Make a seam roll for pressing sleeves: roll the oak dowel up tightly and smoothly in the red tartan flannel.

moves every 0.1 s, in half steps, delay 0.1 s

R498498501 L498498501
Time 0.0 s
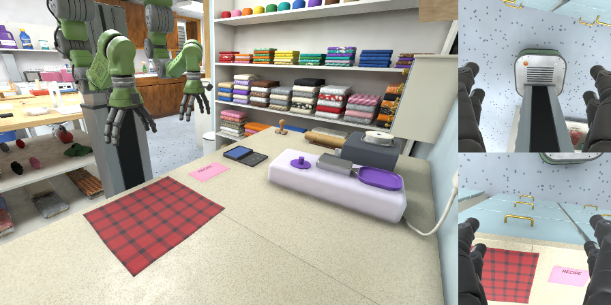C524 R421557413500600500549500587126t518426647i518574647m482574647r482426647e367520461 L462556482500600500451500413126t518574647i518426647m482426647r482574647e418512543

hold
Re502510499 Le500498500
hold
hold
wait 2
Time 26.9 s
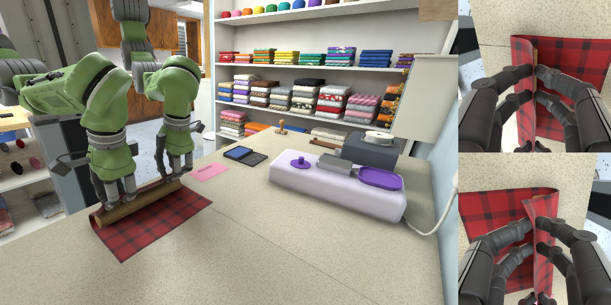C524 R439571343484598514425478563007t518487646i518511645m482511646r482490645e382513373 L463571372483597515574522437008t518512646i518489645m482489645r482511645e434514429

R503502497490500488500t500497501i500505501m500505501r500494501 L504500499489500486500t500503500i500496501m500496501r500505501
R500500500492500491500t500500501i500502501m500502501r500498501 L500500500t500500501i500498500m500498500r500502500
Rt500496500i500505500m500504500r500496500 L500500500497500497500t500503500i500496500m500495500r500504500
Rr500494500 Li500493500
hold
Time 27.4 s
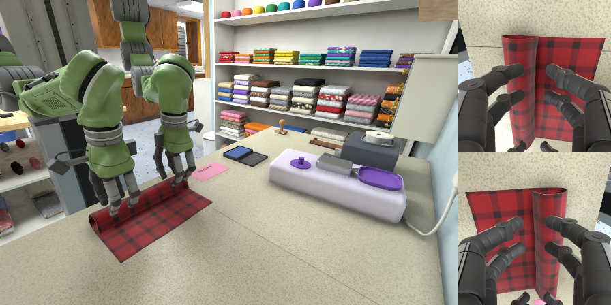C524 R440571342490599509424487564031t518476647i518523646m482523647r482477646e379516375 L464571371489599509575514436030t519523647i518477646m482477646r482523647e432517431

L498498501t500502500
R498498504499500498500t500498500i500503500m500503500r500497500 L495498504499500498500t500502500i500498500m500498500r500503500
R490500510492500491500t500493500i500508500m500508500r500492500 L489498509492500491500t500508500i500493500m500493500r500508500
R480502516486500483500t500493500i500507500 L483500517486500483500i500493500m500493500
R467502519481500479500 L475504530482500478500m500494500
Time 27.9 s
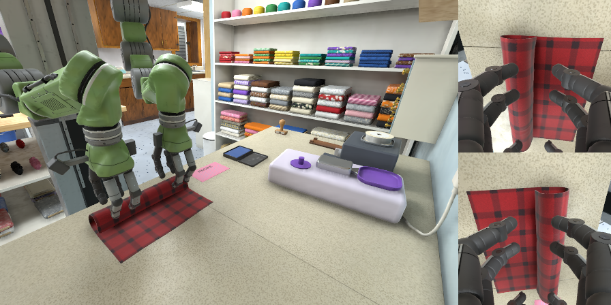C524 R438572343496600504424494564046t518469647i518531646m482530647r482469647e374520378 L463571372495600504576506435045t519531647i518470647m482470646r482531647e428521436

R458504521481500479500 L470506539481500479500
R461508521485500481500 L472508535482500481500
R472514520487500484500 L476512524487500484500
R487524513491500489500 L486524511491500489500
R497534505495500494500 L495536504495500494500
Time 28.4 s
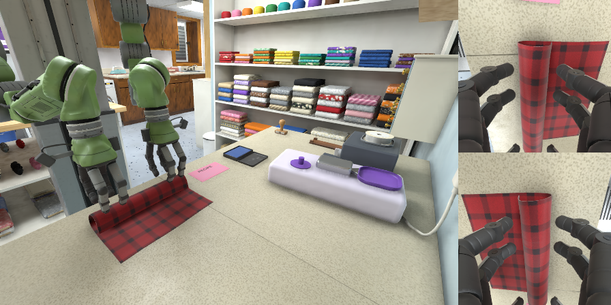C524 R431574348511599490425515564050t518467647i518533646m482533647r482467647e356527388 L457574379511599490575485436050t519533647i518467647m482467646r482533647e418529453

R500536500 L500536500
R500532497499500498500 L502532499
R500524500 L502524499
R498516501t500503500i500498500m500497500r500503500 L500516503t500497500i500503500m500503500r500497500
R498508501t500502500 L497508503t500498500
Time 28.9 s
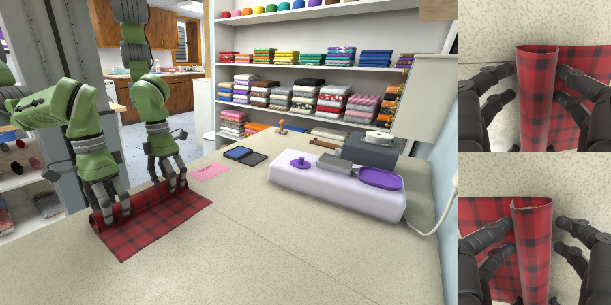C524 R431582348513599489425517564049t518467647i518533646m482533647r482467647e355529389 L457582378512599490575484436049t519533647i518468647m482467646r482533647e417531454

R497504503t500506499i500492499m500492499r500508499 L497504503t500494499i500508499m500508499r500491499
Rt500506499i500490498m500491498r500509498 Lt500493498i500510498m500509498r500490498
R498500501t500506499m500491498r500509498 Lt500493499i500509498m500509498r500490498
Rt500506499i500493499m500492498r500508498 Lt500494499i500508498r500491498
Ri500493499
R498498501501500502500 Lm500508499
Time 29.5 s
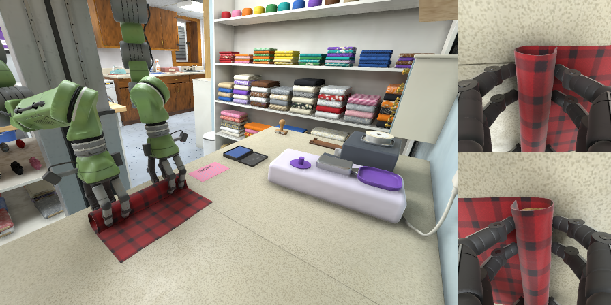C524 R431583348513599489425517564039t518472646i518527646m482527646r482472646e355530389 L457583379512599490575484436039t519528646i518473646m482473646r482528646e417531454

R500494500508500509500i500492499r500509499 L501496502508500509500
R502490499515500519500e547476475 L503492500515500519500e514494479
R505490496519500523500 L503490497519500523500
R505494496520500525500m500491498r500509498 L505494496522500524500
R502496499520500525500t500506499 L503496497522500524500
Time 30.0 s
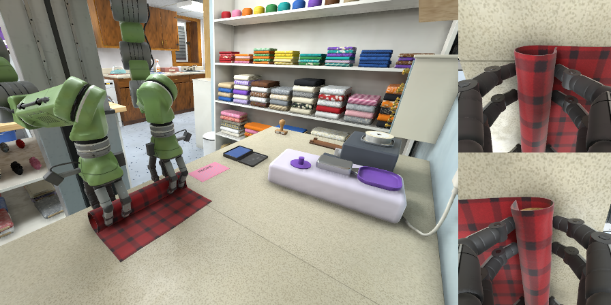C524 R431582347497600502424496565039t518472646i518527646m482528646r482472647e366524383 L457582378497600503576504435039t519528646i518473646m482473646r482528646e423528445

R502498499519500523500 L502498499519500523500
R500500500519500523500 L500500500519500523500
R500502500518500522500 L500502500518500522500
R500500500511500514500t500504499i500495499m500494499r500506499 L501500502511500514500t500496499i500505499m500505499r500494499
Rt500499500i500500499m500499500r500501500 Lt500501500i500500501m500499500r500499500
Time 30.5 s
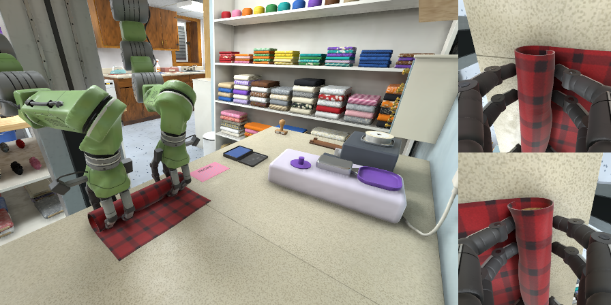C524 R432582347479596518427472562039t518472647i518528646m482528646r482472647e378518375 L458582378478596518573529438040t519528646i518472646m482473646r482528646e432521433

Rt500497500i500503500m500503500r500497500 Lt500503500i500497500m500496500r500503500
Rt500496500i500504500m500504500r500496500 L497498503t500504500i500496500m500496500
Rr500496500 Lr500503500
Rr500498500 Lt500501500
L500498500
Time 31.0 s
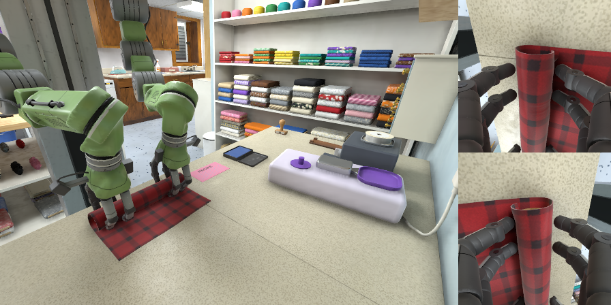C524 R431582347478596518427472562047t518468646i518531646m482532646r482468647e378518375 L457582378478596518573529438047t519532646i518468646m482469646r482531647e432521433

R500498500
hold
hold
hold
hold
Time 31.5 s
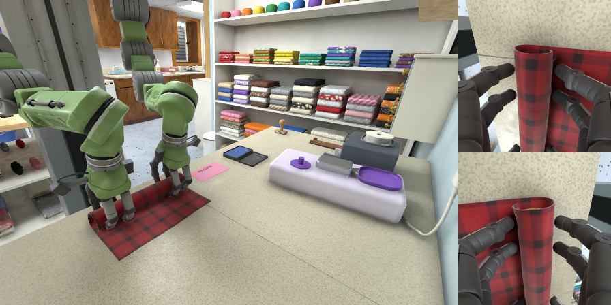C524 R431582347478596518427472562047t518468646i518531646m482532646r482468647e378518375 L458582378478596518573529438047t519531646i518468646m482469646r482531647e432521433

R494500499496500495500 L502500506497500497500
R492502496494500492500t500503500i500498500m500498500r500503500 L505502509495500494500t500498500i500502500m500502500r500497500
Rt500505500i500495500m500495500r500505500 L502502509495500494500t500496500i500505500m500504500r500495500
R496500501r500505500 Lt500496500
Rt500501500i500499500m500499500r500501500 L498500501t500499500i500501500m500501500r500499500
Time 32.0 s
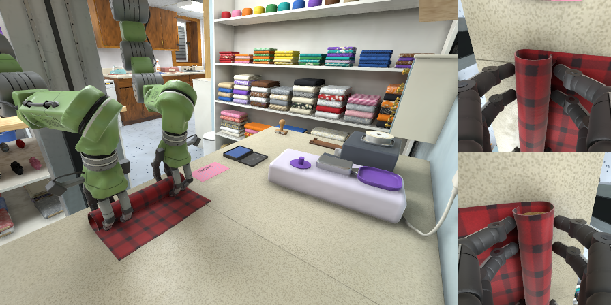C524 R430582347482597515426476563040t518472647i518528646m482528646r482472647e375519376 L458582379482597516574524437041t519528646i518471646m482471646r482528647e430523436

R498502501t500504499i500494499m500495499r500506499 L498502501t500497500i500505499m500506499r500494499
Rt500507498i500491498m500491498r500510497 Lt500494499i500509498m500509498r500491498
R498500501499500498500r500509498 L498500501499500498500
R495498504491500489500 L495498504491500489500t500495499i500509498m500509498r500491498
R492494506482500478500 L491494508484500480500t500495499
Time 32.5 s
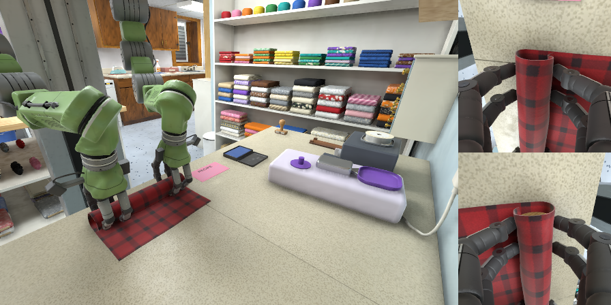C524 R430583346484598513425480563039t518473646i518528646m482528646r482473646e373521378 L458583379484598513575521437039t519527646i518472646m482472646r482527646e429524438

R490492510479500474500 L490492510479500474500
R490492510477500472500 L490494510477500472500
R489496509477500472500 L489496509477500472500e458518560
R491500508480500475500 L491500508480500475500e462514559
R494502505487500484500 L494504505486500486500e477508539
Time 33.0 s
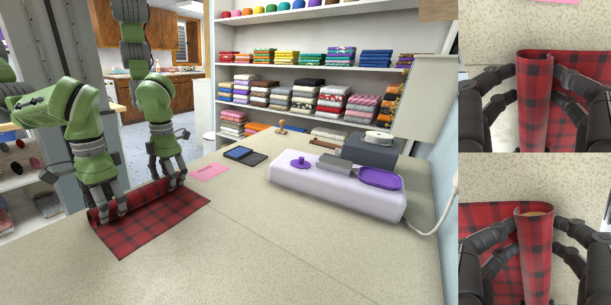C524 R429582348508599493424511564039t518473646i518528646m482528646r482473646e356528388 L457582381508599494576490436039t519527646i518472646m482472646r482527646e418530453

R495506504495500494500 L497506505
Rt500503500i500494499m500495499r500505499 Lt500497499i500506499m500506499r500494499
Rt500499500i500499500m500499500r500499500 L498502501t500501500i500501500m500501500r500500499
R498500501t500496500i500503500m500503500r500496500 Lt500504500i500497500m500497500r500504500
Rt500496500i500504500m500504500r500495500 Lt500505500m500496500r500505500
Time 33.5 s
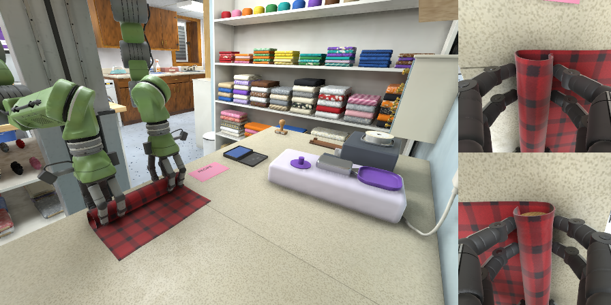C524 R429583348511599491425514564041t518472646i518528646m482528646r482472647e354529389 L456583381510599491576487436041t519528646i518472646m482472646r482528646e417531456

Rt500496500r500496500 Li500496500m500496500
Rt500499500i500502500r500498500 Li500498500m500498500r500502500
hold
R500500500501500502500 L500500500t500499500
R500500500506500508500 L501500502506500508500
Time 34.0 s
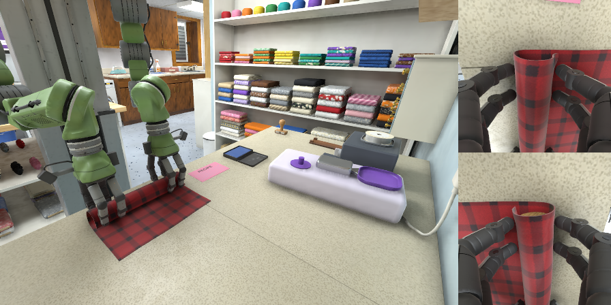C524 R428583348510599491424514564047t518469646i518532646m482532646r482468647e354529389 L456583381510599491576487436048t519532646i518468646m482469646r482532646e417531456

R502498499513500516500 L503500500513500516500
R503498500516500520500 L503498497516500520500
R503498497516500520500 L503498497518500519500
R502498499515500519500 L502498499517500517500
R500498500514500517500 L500498500514500517500
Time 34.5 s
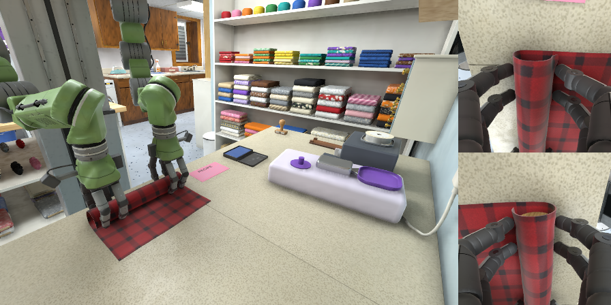C524 R429583348495600505424493564047t518469646i518532646m482532646r482468647e365525383 L457583381494600505576508435047t519531646i518468646m482469646r482532646e423527445

R498498501514500517500 L498496501513500516500
R498498501513500516500 L498498501513500516500
hold
R501498502503500503500
R498498501 L500498503500500500500
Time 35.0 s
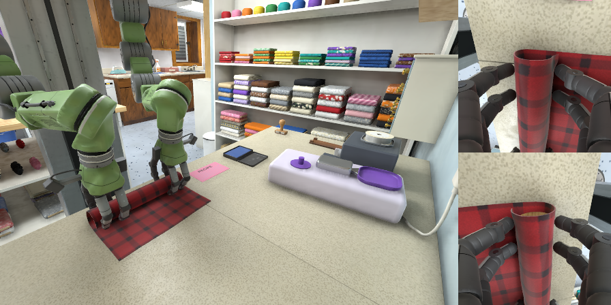C524 R429583348484598513425480563047t518469646i518532646m482532646r482468647e371522379 L456583381484598514575521437047t519531646i518468646m482469646r482532646e427523439

Rt500504500i500495500m500495500r500505500 Lt500495500i500504500m500504500r500495500
L498498501
Rt500504500r500505500 Li500504500m500504500
Ri500497500 Lt500499500
Rt500506499i500492498m500492498r500508498 Lt500495499i500507499m500507499r500493499
Ri500490498m500491498r500509498 Lt500494498i500509498m500509498r500492498
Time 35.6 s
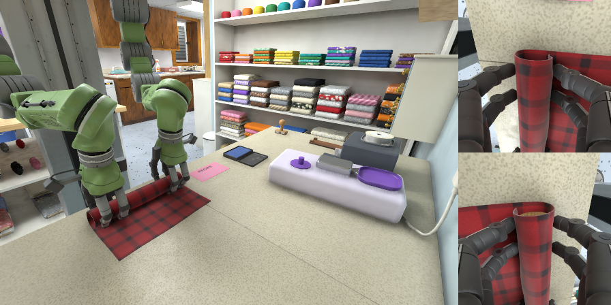C524 R429583348484598513425479563040t518472646i518528647m482528646r482473647e372521379 L456583381484598514575521437040t519527647i518471646m482471646r482527646e428523439

Rt500506499 Lm500509498r500492498
Lt500494499
hold
Rm500491498
Ri500491498m500492498r500508498 Lt500495499i500508499m500508499r500493499
Rt500501499i500496499m500497499r500503499 Lt500499499i500504499m500504499r500498499
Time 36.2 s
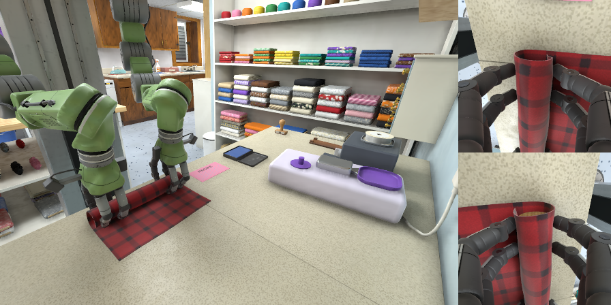C524 R429582348484598513425479563039t518473646i518528646m482528646r482473646e372521379 L456583381484598514575521437039t519526647i518471646m482472646r482527646e428523439

Rt500497500i500501500m500502500r500497500 Lt500504500i500499500m500499500r500503500
Rt500496500i500503500m500503500r500495500 Lt500505500i500497500m500497500r500505500
Rt500496500i500504500m500504500 Lt500505500m500496500
Lt500502500
Rt500499500 Lm500499500
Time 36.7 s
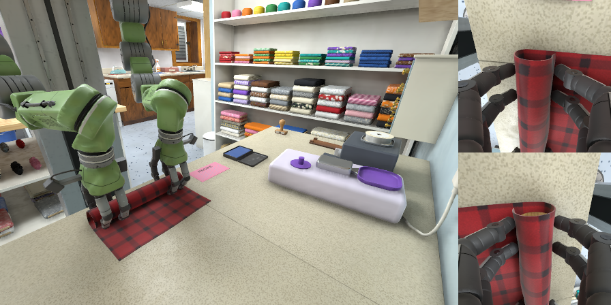C524 R429583348484598513425479563046t518469646i518531646m482531646r482469646e372521379 L456583381484598514575521437046t519532646i518469646m482469646r482531646e428523439

hold
R498500501495500494500 L500500503495500494500
R497500503485500481500 L498500504485500481500
R495498507479500474500t500499500i500501500m500501500r500499500 L494498505480500475500t500501500i500498500m500499500r500501500
R493496508479500474500 L492496506479500474500
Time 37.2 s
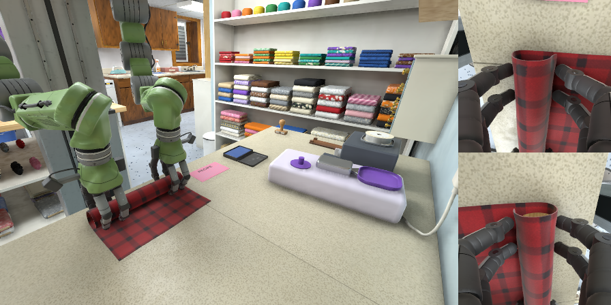C524 R429583348495600504424493564048t518468646i518532646m482532646r482468646e364525383 L457583381495600505576507436047t519532646i518468646m482468646r482532646e423527446

R494498505480500475500 L494496505477500475500
R495498504480500475500 L495498504480500475500m500499500r500501500
R497500503484502480500t500505500i500496500m500496500r500504500 L497502503485500481500t500496500i500505500m500504500r500496500
R498502501 L498502501492500491500m500505499r500495499
Rt500504500i500496500 L498504501t500498500i500501500m500502500r500498500
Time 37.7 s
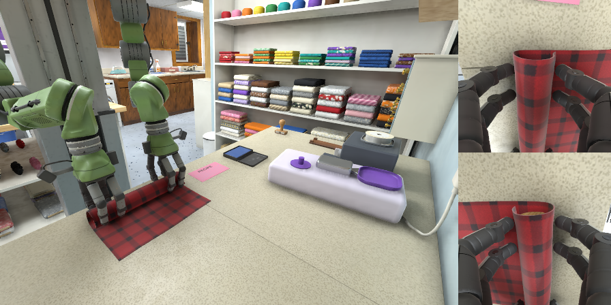C524 R428583349513599489425517564043t518471646i518530646m482530646r482470646e352529390 L456583381512599490575484436044t519530646i518470646m482470646r482530646e416531457

Rt500502499i500495499m500496499r500505499 Lt500499500i500502500m500502500r500498500
Rt500506499i500491498m500491499r500509498 Lt500495499i500507499m500506499r500494499
Lt500494499i500509499m500509499r500491499
Lt500494499
Ri500492499r500508499 Lt500494499i500508498m500508499r500492499
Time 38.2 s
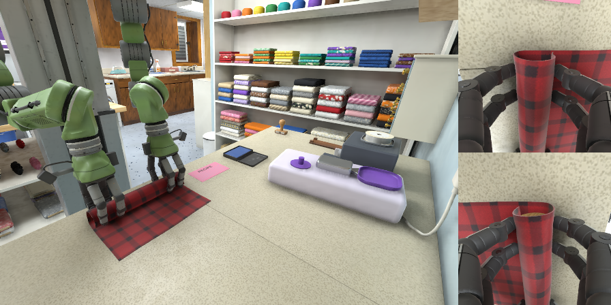C524 R428583348513599489425516564038t518473646i518527646m482528646r482473646e352529390 L456583381512599490575484436039t519527646i518473646m482473646r482527646e416531457

R500494500508498509500t500506499 L500494500508500509500
R502490499515498519500i500491498m500492498r500509498 L502490499515500519500t500494499i500509498r500491498
R505490496519500523500 L505490496519500523500m500509498
R506494498520500525500m500491498 L505492496520500525500
R503498497520500525500 L503496497520500525500
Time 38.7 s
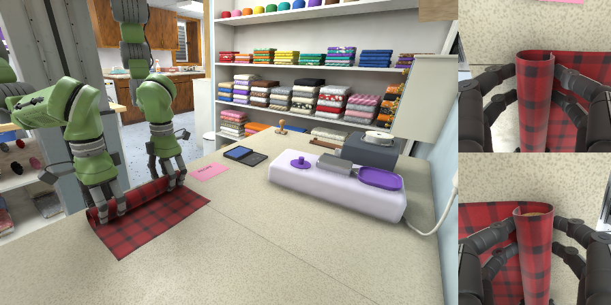C524 R429582348497600502424496565038t518473647i518527646m482527646r482473647e363525384 L456582381497600503576504435038t519527647i518473646m482473646r482527646e422527447

R502498499519500523500 L502498499519500523500t500494498
R501500502519500523500 L500500500519500523500
R501502502518500522500i500491498 L500502500518500522500
R501500502511500514500t500504499i500494499m500495499r500506499 L500500500511500514500t500496499i500506499m500506499r500494499
Rt500499500i500500499m500500499r500501500 Lt500501500i500500499m500500499r500500499
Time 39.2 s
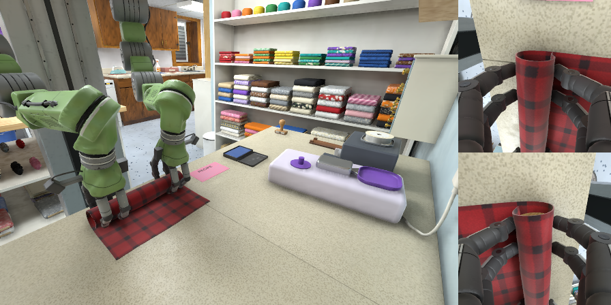C524 R429582348478596518427472562038t518473647i518527646m482527646r482473646e376519376 L457582381478596519573529438038t519527646i518473646m482473647r482527646e430521436

Rt500496500i500504500m500504500r500496500 Lt500504500i500496500m500496500r500504500
Rt500496500i500504500r500496500 Lt500504500i500496500m500495500r500504500
R497498503t500497500i500504501m500504501r500496500 Lt500504500r500504500
Rm500502501r500498500 L500500503t500501500m500498500r500502500
Ri500501500
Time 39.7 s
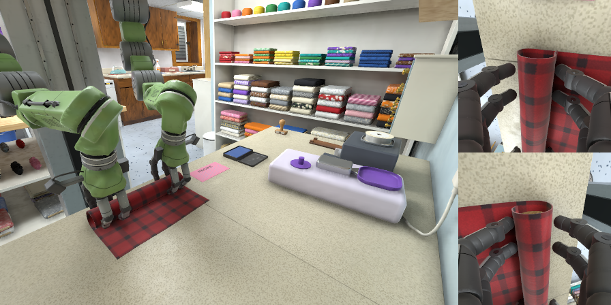C524 R429582348478596518427472562047t518468647i518532647m482532647r482468647e376519376 L456582381478596518573529438047t519532646i518469646m482468646r482532646e430521436

R500498500
L500498500
hold
R498498501
hold
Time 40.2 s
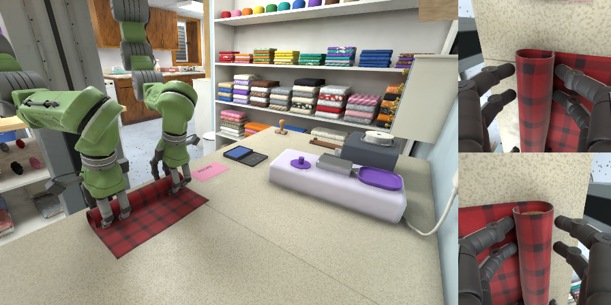C524 R429582348478596518427472562047t518468647i518532647m482532647r482468647e376519376 L457582381478596519573529438047t519531646i518469646m482468646r482532646e431520435

R500498503499500498500t500498500i500502500m500501500r500498500 L497496500499500498500t500502500i500498500m500498500r500502500
R506488508492500491500 L494486492491502489500
R513474516485502481500t500498500i500502500m500502500r500498500 L489474486485502481500t500503500i500497500m500497500r500503500
R498460522481502477500t500497500i500503500m500503500r500497500 L480462498482500478500t500503500i500497500m500497500
R477454526480500478500t500498500 L471454518482500478500
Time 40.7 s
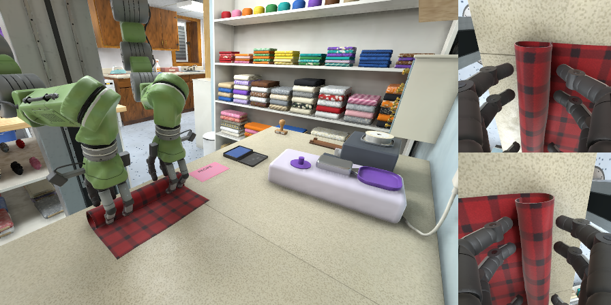C524 R431577350489599510425486565052t518466647i518534646m482533647r482466647e369521381 L455577378489599510575515435052t519534646i518466646m482466646r482534646e425523441

R459464535483500483500 L459464535484500480500
R453482540489500486500 L453482540487500484500
R464500529494500492500 L465500530494500492500
R481510515 L481512515
R495516504 L495516504
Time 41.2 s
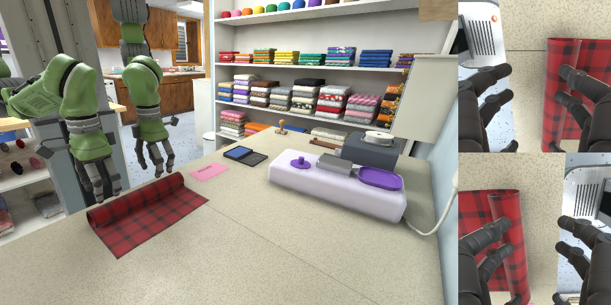C524 R422573358500600499424501565054t518465647i518535646m482535647r482465647e354524390 L446573386500600500576500435054t519535646i518465646m482465646r482535646e417527455

R502516499 L502516499
R505508496 L505508496
R505504496 L505504496
R509504492 L511504491
R519504485t500499500 L519504485r500502501
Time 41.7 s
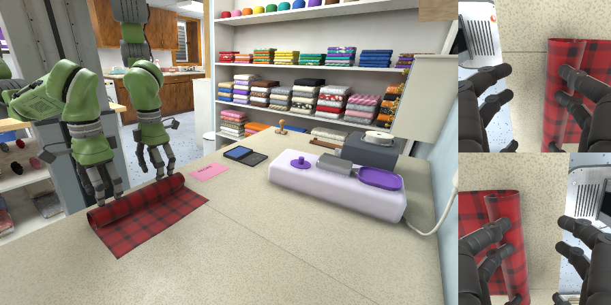C524 R424575356500600499424501565054t518465647i518535646m482535647r482465646e355525389 L448575385500600500576500435054t519535646i518465646m482465646r482534646e417527453

R525506480 L525506480t500501501
R527508476 L528508477
R528510475 L531510478r500503501
R528510477 L529512479
R525510480r500500501 L525512480
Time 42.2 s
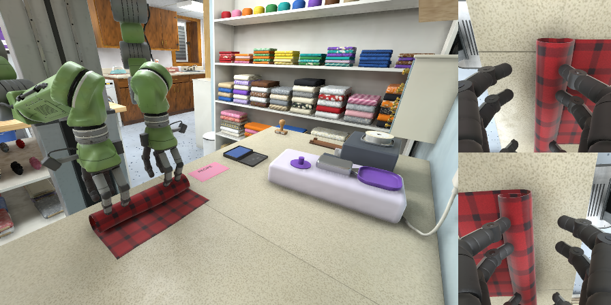C524 R431576350500600500424500565055t518464646i518535646m482535647r482464646e363525385 L456576378500600500576500435055t519536647i518465646m482465646r482536647e422526446

R520512484 L520512484t500499499
R517510486 L517508486
R514508489499500498500 L514506489r500499500
R514510489497500497500r500501500 L516508487497500497500
R516514487496500495500 L516516487496500495500
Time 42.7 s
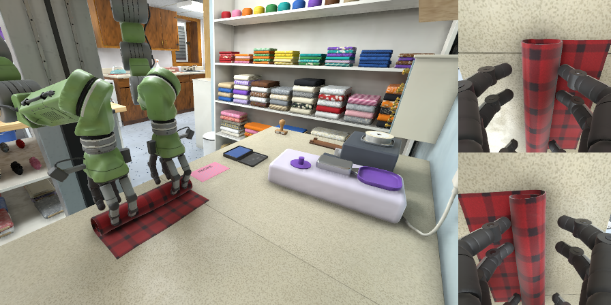C524 R436579345500600499424501565055t518464646i518535646m482535647r482464647e368525382 L461579374500600500576500435054t519535646i518465646m482465646r482537647e425526442

R514520489495500494500 L514520489493500495500
R512520490495500494500 L511522491493500495500
R514512489 L515512490496500495500
R517502486 L518502488
R520494484501500502500 L520494484501500502500
